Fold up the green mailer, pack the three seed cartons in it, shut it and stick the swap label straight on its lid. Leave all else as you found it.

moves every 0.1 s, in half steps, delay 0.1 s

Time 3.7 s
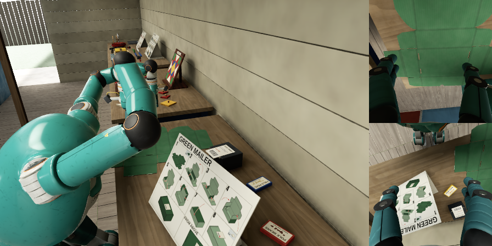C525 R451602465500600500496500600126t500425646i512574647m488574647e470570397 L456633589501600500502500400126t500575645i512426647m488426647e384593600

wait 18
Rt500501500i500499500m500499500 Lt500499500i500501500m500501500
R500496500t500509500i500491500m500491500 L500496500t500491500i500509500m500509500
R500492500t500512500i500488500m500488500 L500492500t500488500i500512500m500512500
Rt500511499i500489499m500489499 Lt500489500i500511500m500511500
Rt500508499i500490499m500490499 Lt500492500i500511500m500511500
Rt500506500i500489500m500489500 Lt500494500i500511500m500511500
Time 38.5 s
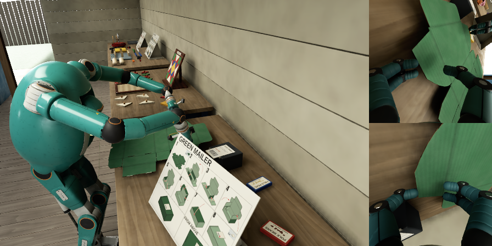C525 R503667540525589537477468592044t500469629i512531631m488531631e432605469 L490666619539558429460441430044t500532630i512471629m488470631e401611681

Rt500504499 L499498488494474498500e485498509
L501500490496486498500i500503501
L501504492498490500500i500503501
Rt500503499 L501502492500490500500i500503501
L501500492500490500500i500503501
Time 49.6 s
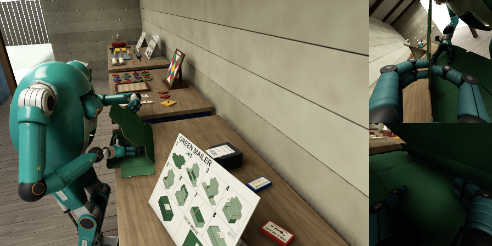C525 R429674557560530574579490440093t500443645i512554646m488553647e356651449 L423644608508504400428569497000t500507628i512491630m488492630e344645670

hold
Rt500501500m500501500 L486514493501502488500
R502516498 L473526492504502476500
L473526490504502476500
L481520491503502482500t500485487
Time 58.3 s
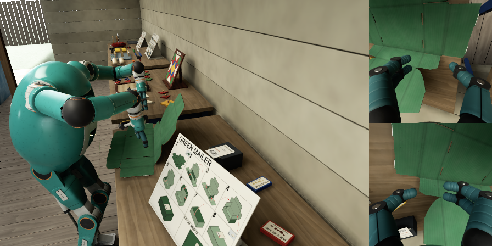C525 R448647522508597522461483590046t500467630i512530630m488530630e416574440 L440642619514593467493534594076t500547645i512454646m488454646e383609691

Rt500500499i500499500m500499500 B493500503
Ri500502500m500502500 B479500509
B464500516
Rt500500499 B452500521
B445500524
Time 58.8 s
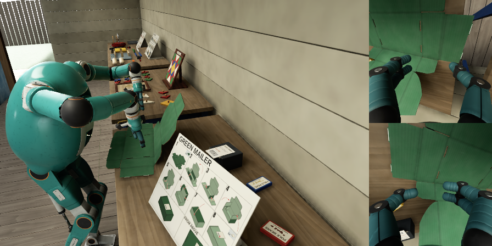C525 R444647523507597522460482590044t500468630i512530631m488530630e411574442 L434642620514593467491534594076t500547645i512454646m488454646e372609692

B443500525
B446500523
B454500520
R502502500 B465500515
B481500509
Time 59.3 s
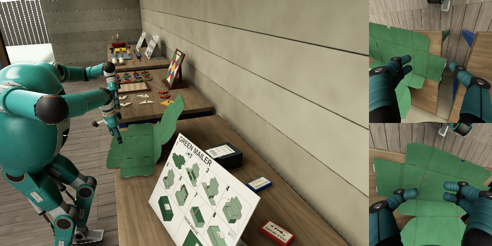C525 R414647532506597523451483586045t500468629i512531630m488531630e392574448 L395642628518593469483534592076t500547645i512454646m488454646e331609693

hold
hold
L504502500
hold
hold
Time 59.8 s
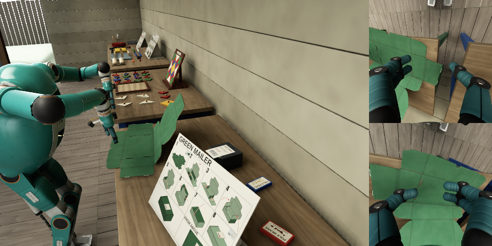C525 R411647534505597523450482585045t500468629i512531630m488531630e389574449 L390642629518593469481534592076t500547645i512454646m488454646e324609693

hold
hold
hold
hold
R500502500
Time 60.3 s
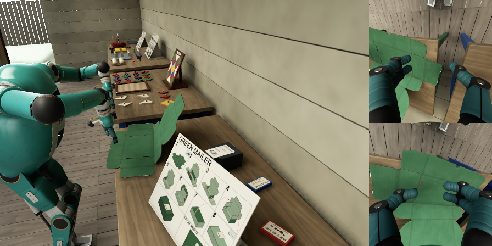C525 R410647534505597523450482585045t500468629i512531630m488531630e389574449 L389642629518593469481534592076t500547645i512454646m488454646e324609693

R498514500500500502500e504548494 L500514500500500502500e499486508
R498530500e509598491 L500530500e501476516
R498534498e509614491 L500530500e501478518
R502514498500500498500e504592496 L500512500e499472514
R502494500e500554500 L500496500500500496500e497468508
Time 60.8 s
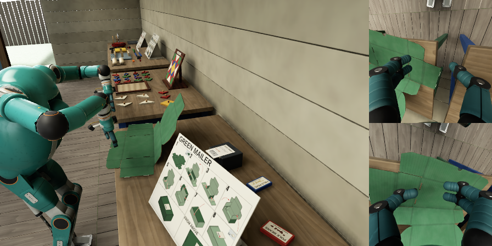C525 R409652534503597523451482585045t500468629i512531630m488531630e390591447 L389647629516594469481534592076t500547645i512454646m488454646e324605695

R500494502500500498500e498520502
R500500500e498504502 L500500500
hold
hold
R501504510491472489500 L527502484506506498500
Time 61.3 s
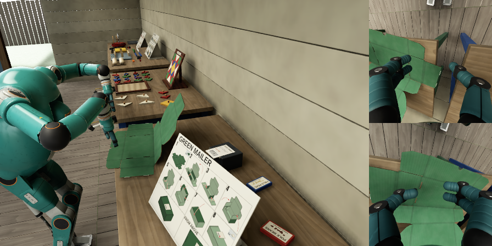C525 R410651534505597523450482585045t500468629i512531630m488531630e390598447 L389646629518593469482534592076t500547645i512454646m488454646e323601696

R503506522483446477500 L556500464512512497500
R504512530480436473500 L575500449516518495500
R502518534478438473500 L582502441520520493500
R500520538476438470500 L582502437520520493500
R497524542476440470500 L580504437518518493500
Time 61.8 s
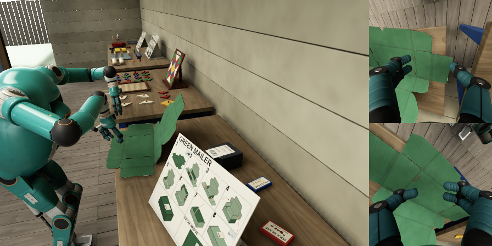C525 R411654539515598513418505556045t500468629i512531630m488531630e397599457 L404647619518596478494523597076t500547645i512454646m488454646e347610688

R483532547474442470500 L578508437518516493500
R465538550474446470500 L576510435516516493500
R457536547480456475500 L575512431514514495500
R457530539485466481500 L571514428512512495500
R464522530489476485500 L565520426508508495500
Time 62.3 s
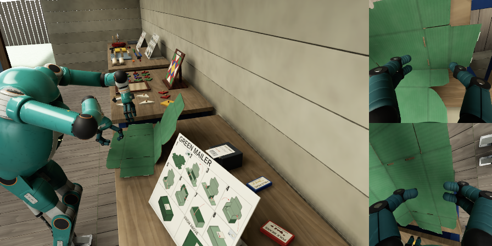C525 R405662552537593505407537504045t500468629i512531630m488531630e405604477 L425649601520598491510507599076t500547645i512454646m488454646e374613666

R473516522493484490500 L559528426504504496500
R485510513 L549546431
L538562438
L523568457
L512564477
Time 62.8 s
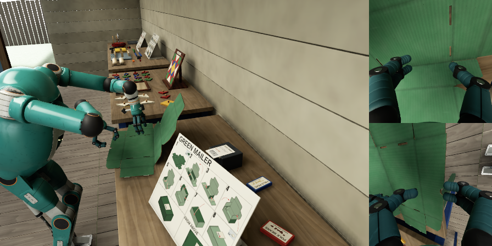C525 R399666557544590505411544490045t500468629i512531630m488531630e406607487 L440660582521598495514503599076t500547645i512454646m488454646e385616645

L505554492
L500540498
L500526500
L498516502
L498514502500500500500
